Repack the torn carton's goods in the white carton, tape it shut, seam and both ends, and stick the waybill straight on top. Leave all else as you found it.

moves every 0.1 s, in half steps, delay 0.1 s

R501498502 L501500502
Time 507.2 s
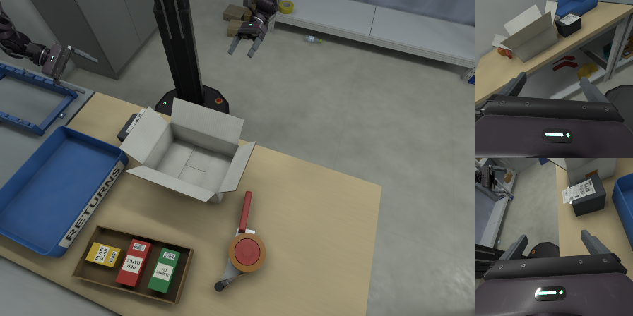C561 R375670423583555494470535411110e309583488 L506674459451543425438543565110e502606562

R501490523501508502500
R498478554502520506500
R493468568504528507500
R493462560504530507500
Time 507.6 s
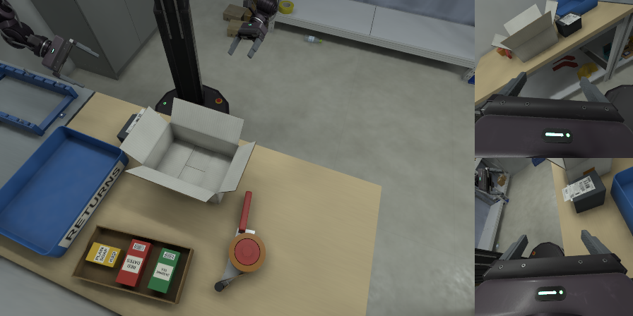C561 R374667430580558486460535415110e305578495 L506674458451544425438543566110e502606562

R483462540504530507500
R471464518505530506500 L502500499
R456464500505530506500
R440464487505530506500
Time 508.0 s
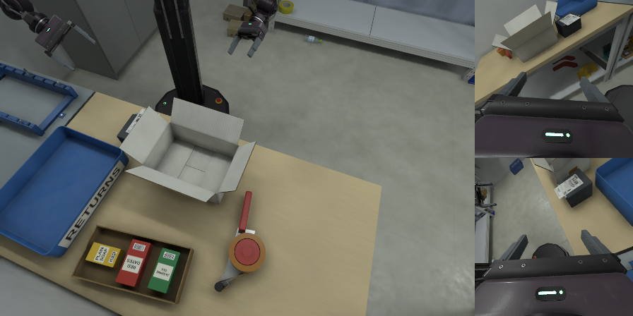C561 R367658437570564469437535430110e299549498 L507674459451543425438543565110e502606562

R427466477505528506500
R422468474504526505500
R439478480503520503500
R474490493
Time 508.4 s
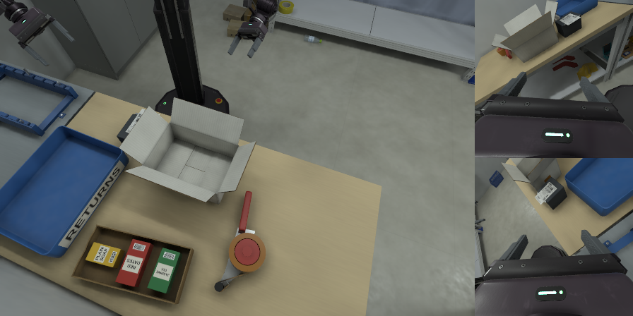C561 R352652432561568460425535444110e301537495 L506674458451544425438543565110e502606562

hold
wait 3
R503498503
R504498505
hold
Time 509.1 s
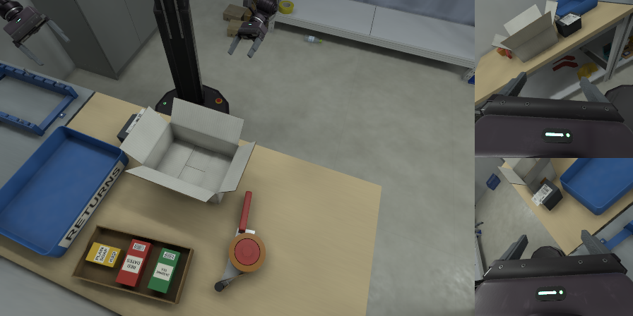C561 R351651431560568459424535446110e301535495 L506674458451544425438543566110e502606562

hold
hold
B502501502
B507504506
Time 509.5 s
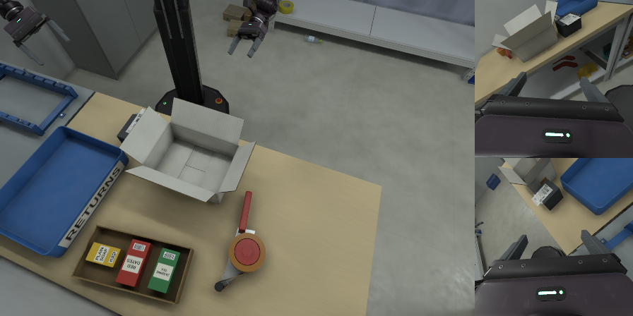C561 R351651432560568459424535445110e301535495 L507674458451544425438543565110e502606562

B514509511
B521514517
B528518523
B534521528
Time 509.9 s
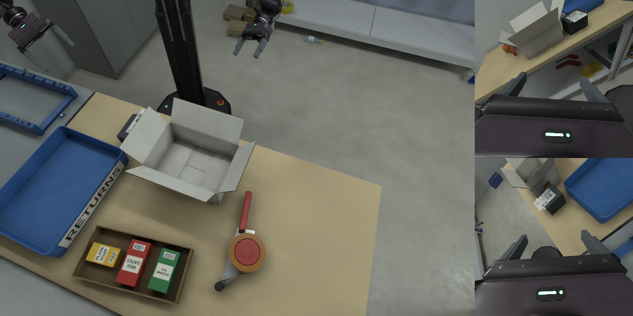C561 R360651423562568461426535442110e306535485 L514674456454543423435543563110e505606559

B539525532
B543528536
B548531540
B551534543
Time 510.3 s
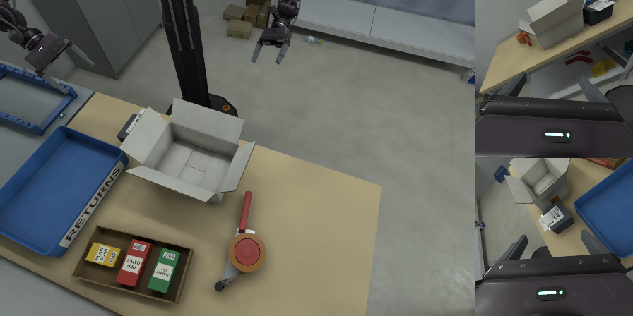C561 R385651398566568468432535435110e323535458 L534674447462544418429543556110e514606550

B553536545
B555537547
B557537548
B557538548
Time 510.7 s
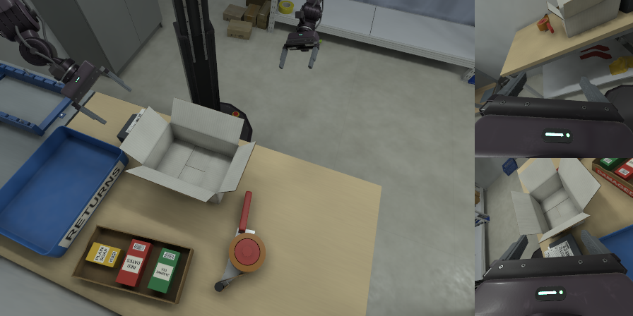C561 R428651367570568479444535425110e360535412 L567674440476544413421543543110e532606537

B556537547
B555536546
B552535545
B549533542
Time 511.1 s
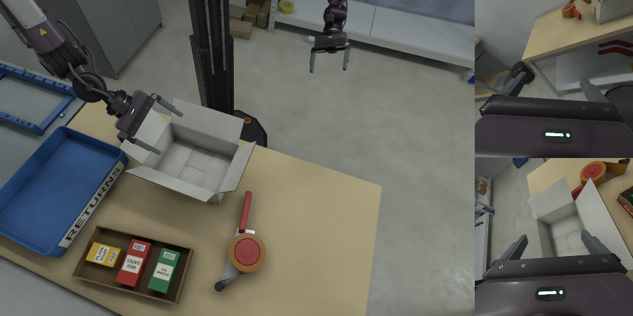C561 R464651348572568488454535418110e387535388 L593674438487544411416543533110e544606530

B546530538
B541526534
R497498503 B536523530
B531520526
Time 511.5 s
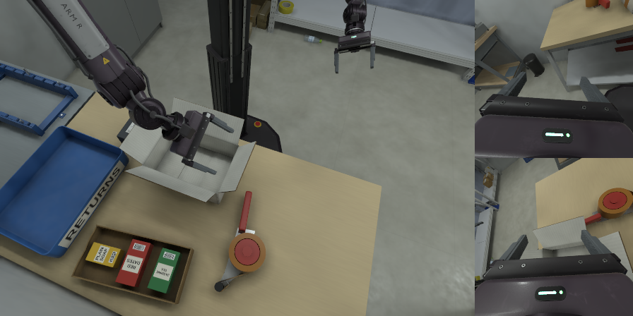C561 R500651335573568496463535414110e420535364 L618674439497544410413543523110e558606525

B525516521
B517511515
B510506509
B504502503
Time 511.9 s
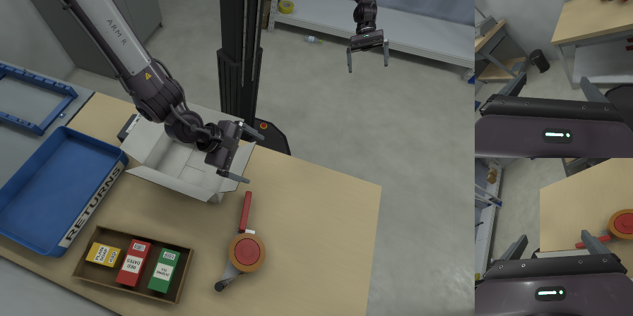C561 R518651330573568501469534412110e439535353 L630674441503544410411543518110e566606523

hold
hold
hold
hold
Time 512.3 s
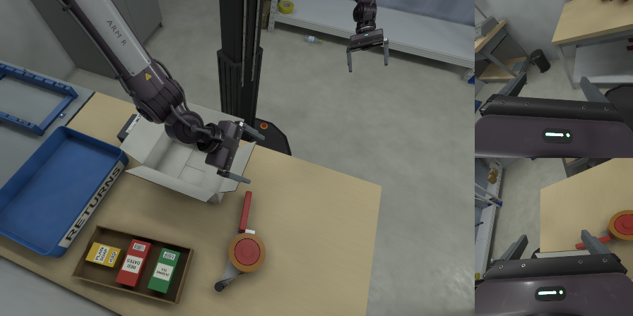C561 R517651330573568501469535411110e440535353 L629674441503543410412543518110e566606523

hold
hold
hold
hold
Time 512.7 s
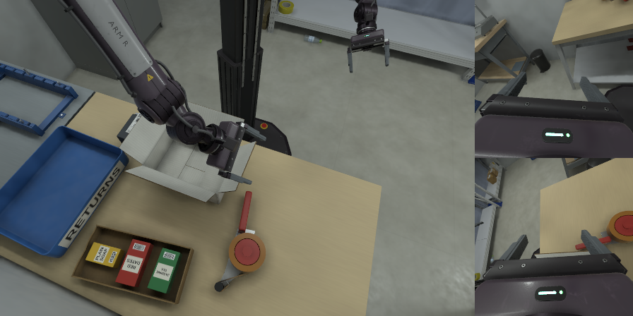C561 R518651329573568501469535412110e440535352 L630674441503544410411543518110e567606523

R485528466500514503460
R473556426499526508460
R466562414500530510460 L500500500
R462554412500532510500
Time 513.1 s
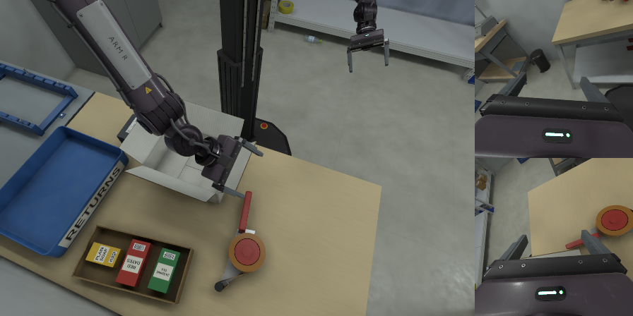C561 R513661316569571490454533418110e438546353 L630674441503544410411543518110e567606523

R459538415499534511500
R456520417499534511466
R451510421499536511500
R448504424499536511500
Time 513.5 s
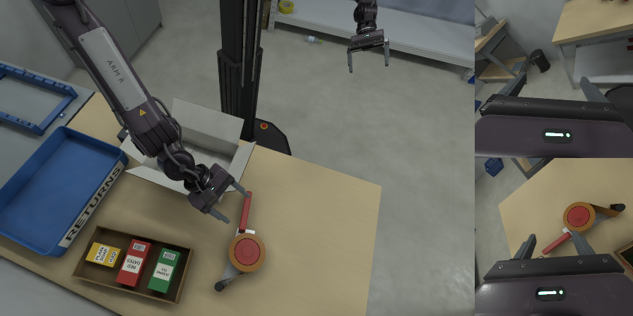C561 R504667299560576475434529431068e437552354 L630674441503544410411543518110e567606523

R444500429499536511500
R444500438499536511500
R444500445499536511500
R443498453500536513500
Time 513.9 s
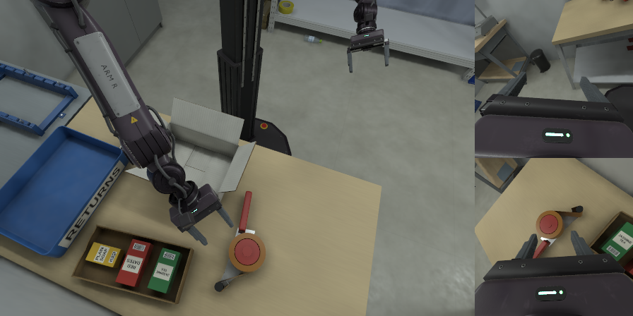C561 R492668284545580461416523452068e437554354 L630674441503544410411543518110e567606523

R441498463500536513500
R439498470499536511500
R440498477499536511500
R440500484499534511500
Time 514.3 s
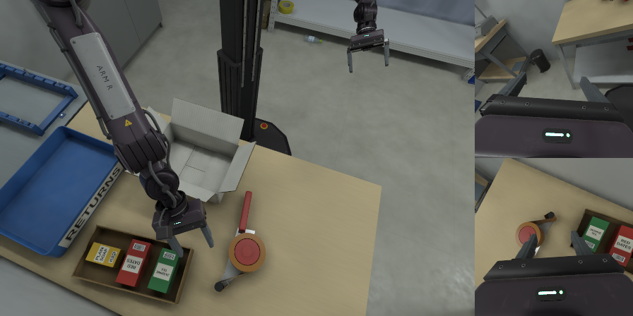C561 R477668275522584450403514481068e437554354 L630674441503544410411543518110e567606523

R441508491500534510500
R442520499502534512500
R444544504502534512500
R448568509500532510500
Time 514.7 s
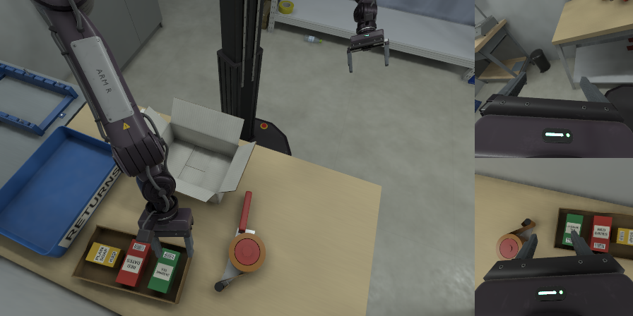C561 R464674273502585448400506507068e437559355 L630674441503544410411543518110e567606523

R450586512500532510500
R455586514499528508500
R473554512499516506500
R492514506498506504500
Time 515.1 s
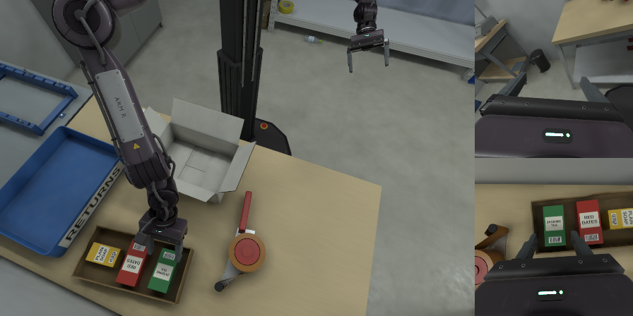C561 R455690275487585449403501525068e439574357 L629674440503544410411543518110e567606523

R500496503
R501498504500500500500
R500498503
hold
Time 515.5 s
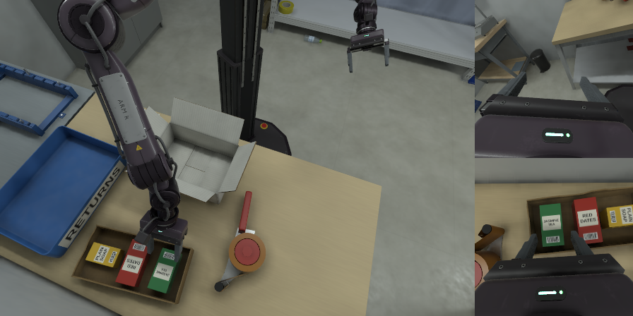C561 R455691275486585449404500526068e440576358 L630674441503544410411543518110e567606523

hold
hold
hold
R501496502
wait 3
R500518490
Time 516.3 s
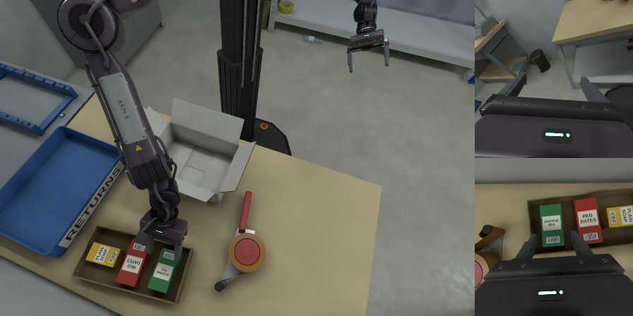C561 R455691275486585449404500526068e440576358 L630674441503544410411543518110e567606523

R499538477
R500544474
R495542475
R495540478
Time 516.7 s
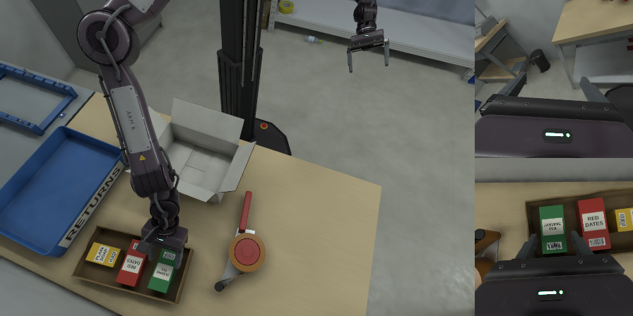C561 R454698271486585449404500526068e445585358 L630674441503544410411543518110e567606523

R495534481
R497520490
hold
hold
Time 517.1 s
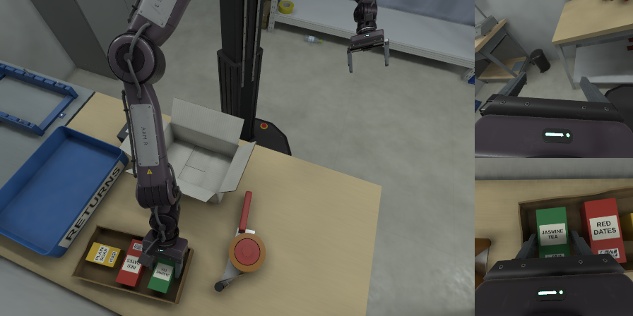C561 R453705266486585449404500526068e455594356 L630674441503544410411543518110e567606523

R500496503498500501492
hold
R501498502500500500500
hold
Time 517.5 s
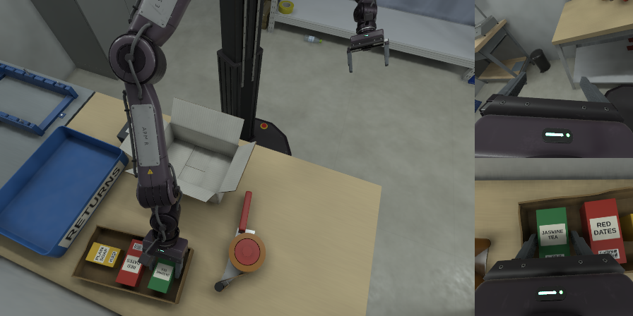C561 R453705266486585449403500526067e455594356 L629674441503544410411543518110e567606523

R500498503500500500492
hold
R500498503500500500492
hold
